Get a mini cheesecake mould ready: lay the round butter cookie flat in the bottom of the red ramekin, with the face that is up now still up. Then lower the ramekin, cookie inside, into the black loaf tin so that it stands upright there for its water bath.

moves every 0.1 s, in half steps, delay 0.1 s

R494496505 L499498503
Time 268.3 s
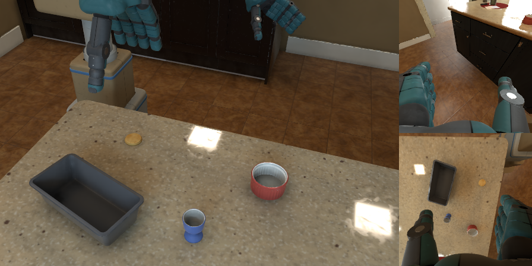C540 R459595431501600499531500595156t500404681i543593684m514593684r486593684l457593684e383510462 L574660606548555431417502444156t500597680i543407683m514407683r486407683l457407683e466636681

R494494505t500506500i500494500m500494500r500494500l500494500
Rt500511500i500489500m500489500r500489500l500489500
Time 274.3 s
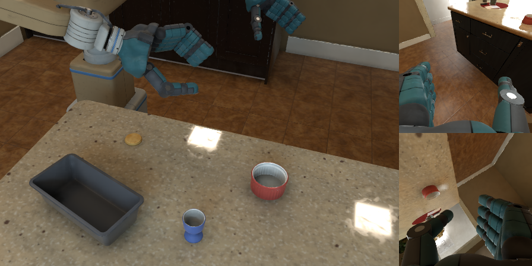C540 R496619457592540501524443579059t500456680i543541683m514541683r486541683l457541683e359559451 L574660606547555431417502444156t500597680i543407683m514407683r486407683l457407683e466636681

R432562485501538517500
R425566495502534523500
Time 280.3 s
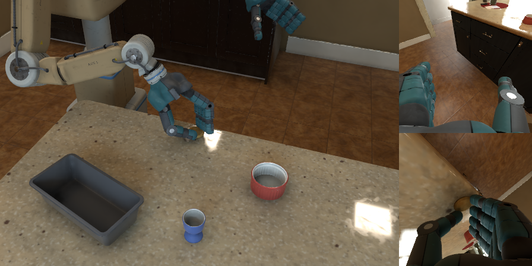C540 R500671467558579481575457549015t500480678i543521683m514521683r486521683l457521683e382641492 L574660607548555431417502444156t500597680i543407683m514407683r486407683l457407683e466636681

R501504506
R505502515
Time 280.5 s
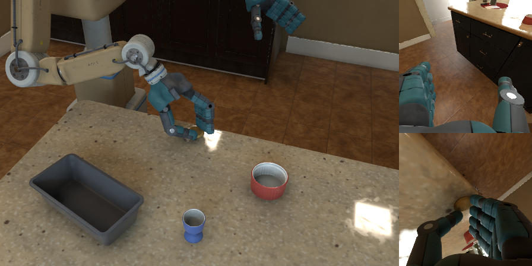C540 R500671467558579481575456549015t500480678i543521683m514521683r486521683l457521683e382641492 L574660607548555431417502444156t500597680i543407683m514407683r486407683l457407683e466636681

R507502525
R508500532
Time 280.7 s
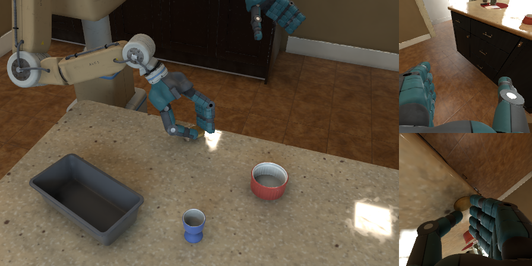C540 R500671468558579481575456549015t500480678i543521683m514521683r486521683l457521683e383642494 L574660607548555431417502444156t500597680i543407683m514407683r486407683l457407683e466636681

R504500529
R504500522498498501500i500498500m500498500r500498500l500498500
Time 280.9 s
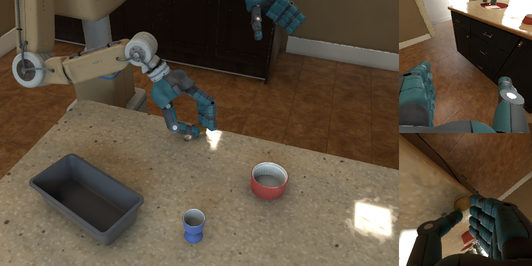C540 R501671472558579481575456549015t500480678i543521683m514521683r486521683l457521683e384644497 L574660607548555431417502444156t500597680i543407683m514407683r486407683l457407683e466636681

R502498514490488502500t500499501i500501500m500501500r500501500l500501500
R502498508485478505500t500493501i500505500m500505500r500505500l500505500
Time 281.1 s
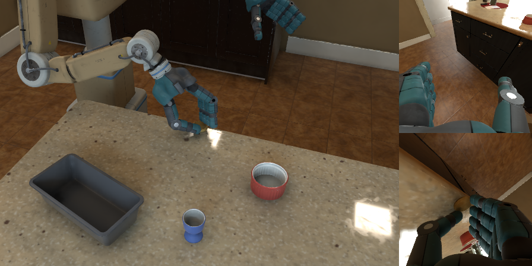C540 R502671474558579481575457550015t500479678i543520683m514520683r486520683l457520683e386645501 L574660607547555431417502444156t500597680i543407683m514407683r486407683l457407683e466636681

R500498504481472507500t500489501i500508500m500508500r500508500l500508500
R501498502479472507500t500489501i500508500
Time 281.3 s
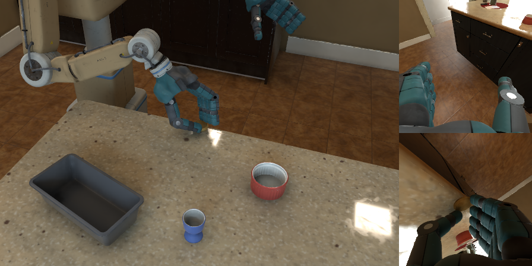C540 R503671475558579481571461558018t500478679i543522683m514522683r486522683l457522683e386646502 L574660607548555431417502444156t500597680i543407683m514407683r486407683l457407683e466636681

R499498503480476505500t500490501
R498500505484480503500t500491501i500502500
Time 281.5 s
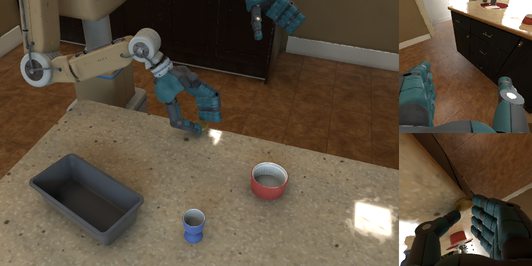C540 R503671476558579481565468569028t500473679i543527683m514527683r486527683l457527683e387646502 L574660607548555431417502444156t500597680i543407683m514407683r486407683l457407683e466636681

R496502506486484502500t500492502
R496502506488486503500
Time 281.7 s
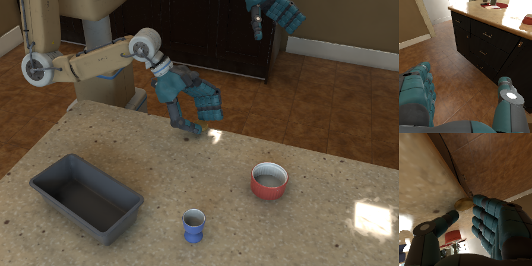C540 R503671476559578481560474575033t500470679i543528683m514528683r486528683l457528683e387646504 L574660607547555431417502444156t500597680i543407683m514407683r486407683l457407683e466636681

R496502502494490501500
R497502499
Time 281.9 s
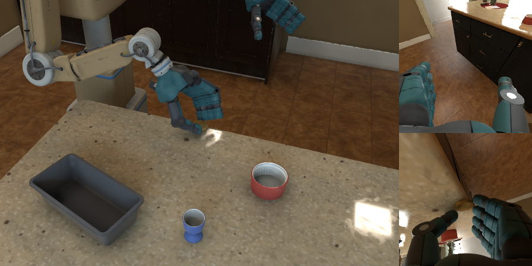C540 R503671477559578480556478580035t500468680i543528683m514528683r486528683l457528683e387647506 L574660607548555431417502444156t500597680i543407683m514407683r486407683l457407683e466636681

R497502497500500500500
hold
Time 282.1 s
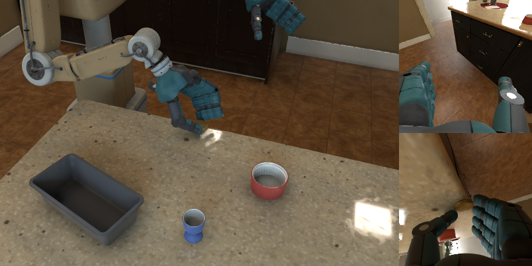C540 R503671477560578480554479581035t500467680i543528683m514528683r486528683l457528683e386647506 L574660607547555431417502444156t500597680i543407683m514407683r486407683l457407683e466636681

hold
R496500502
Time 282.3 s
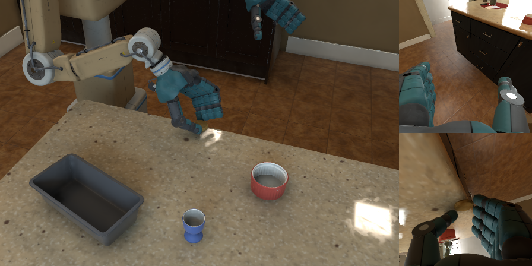C540 R503671477559578480554479581035t500467680i543528683m514528683r486528683l457528683e387647506 L574660607547555431417502444156t500597680i543407683m514407683r486407683l457407683e466636681

R494498505504502498500t500500501i500498500m500498500r500498500l500498500
R493500503504504498500t500508500i500492500m500492500r500492500l500492500
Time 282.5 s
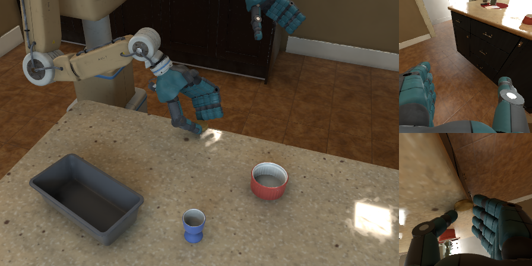C540 R503671478559578480554479581036t500467680i543528683m514528683r486528683l457528683e387647506 L574660607547555431417502444156t500597680i543407683m514407683r486407683l457407683e466636681

R494504501t500512500i500489500m500489500r500489500l500489500
R496504502503502501500t500509499i500495500m500495500r500495500l500495500
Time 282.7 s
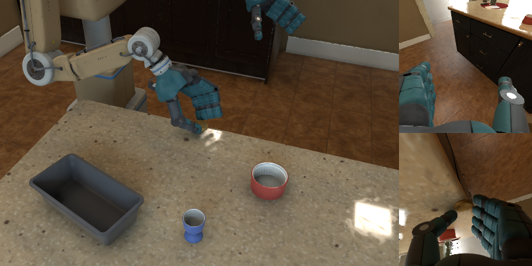C540 R503671478560578480555479581033t500467681i543526683m514526683r486526683l457526683e386647507 L574660607547555431417502444156t500597680i543407683m514407683r486407683l457407683e466636681

Rt500504499i500499500m500499500r500499500l500499500
Rt500505498
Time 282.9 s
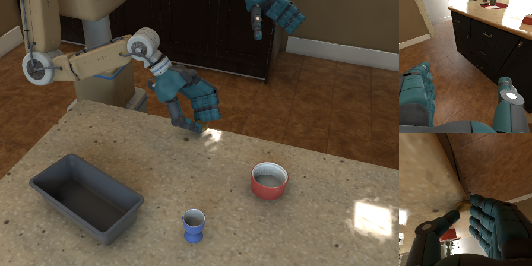C540 R502671478559578480556478580021t500473681i543520683m514520683r486520683l457520683e386647507 L574660607548555431417502444156t500597680i543407683m514407683r486407683l457407683e466636681

Rt500507497i500499499m500499499r500499499l500499499
hold
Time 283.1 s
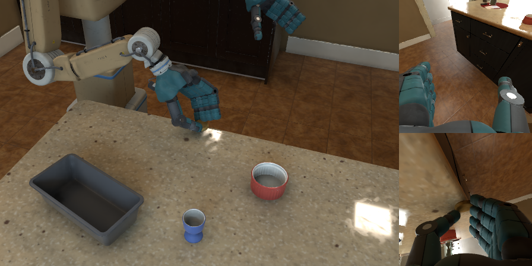C540 R503671478559578480556478580022t500474680i543521683m514521683r486521683l457521683e386647507 L574660607548555431417502444156t500597680i543407683m514407683r486407683l457407683e466636681

Rt500508498i500497499m500497499r500497499l500497499
hold
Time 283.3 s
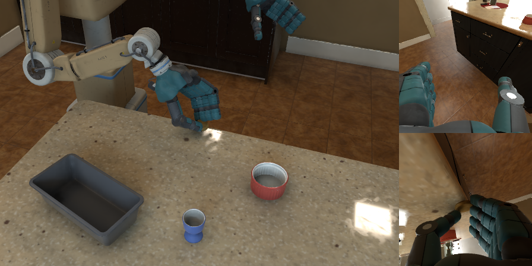C540 R503671478559578480556478580019t500476679i543521683m514521683r486521683l457521683e386647507 L574660607547555431417502444156t500597680i543407683m514407683r486407683l457407683e466636681

hold
hold
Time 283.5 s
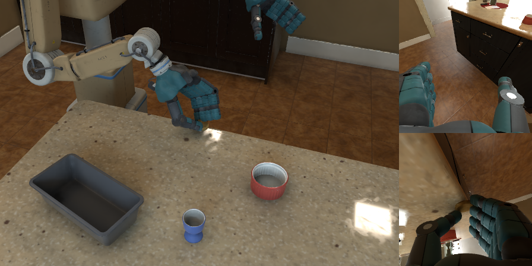C540 R503671478559578480556478580018t500477679i543521683m514521683r486521683l457521683e386647507 L574660607548555431417502444156t500597680i543407683m514407683r486407683l457407683e466636681

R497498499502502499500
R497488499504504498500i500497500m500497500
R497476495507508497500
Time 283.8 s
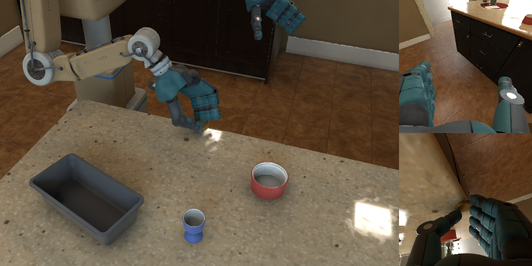C540 R503671478559578480556478580017t500477679i543521683m514521683r486521683l457521683e386647507 L574660607548555431417502444156t500597680i543407683m514407683r486407683l457407683e466636681

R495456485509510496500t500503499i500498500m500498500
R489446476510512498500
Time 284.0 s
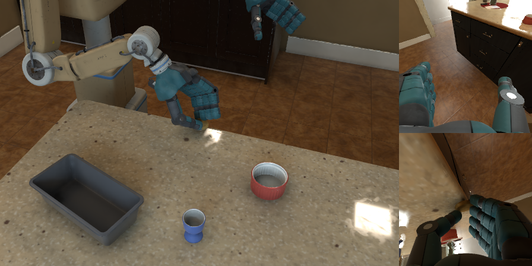C540 R503669478559578480558476578017t500477679i543520683m514520683r486520683l457520683e386647505 L574660607547555431417502444156t500597680i543407683m514407683r486407683l457407683e466636681

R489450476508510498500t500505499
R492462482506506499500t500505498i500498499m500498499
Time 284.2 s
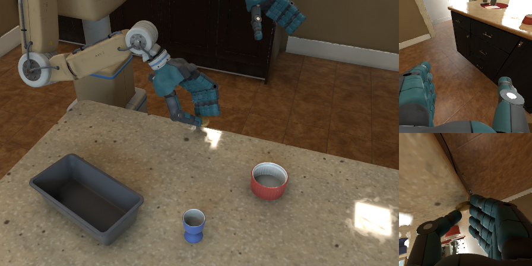C540 R502664475559578480561472574017t500477679i543520683m514520683r486520683l457520683e386644498 L574660607547555431417502444156t500597680i543407683m514407683r486407683l457407683e466636681

R495476489t500506498r500498499l500498499
Rt500504499
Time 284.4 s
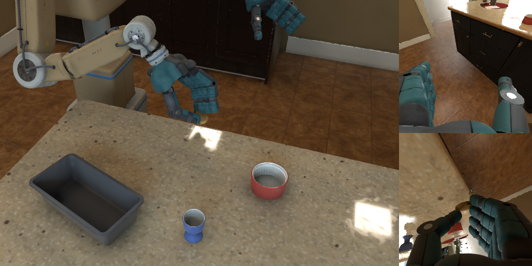C540 R501660473559578481563470572017t500477679i543520683m514520683r486520683l457520683e386641492 L574660607547555431417502444156t500597680i543407683m514407683r486407683l457407683e466636681

R498496501t500503499i500499500m500499500r500499500l500499500
hold
